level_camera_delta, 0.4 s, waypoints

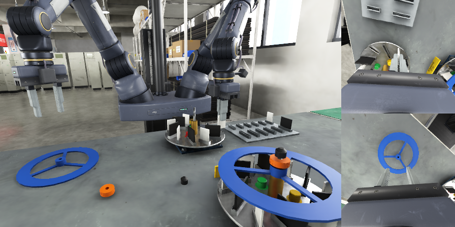R -341 124 499, 0 100 0, 59 0 80, 46. L 172 196 618, 0 100 0, 37 0 -93, 3. Base. Camera 296, -1 28 96, 100 3 0

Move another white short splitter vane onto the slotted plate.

R500500500 L491501493500507501497 B500500500
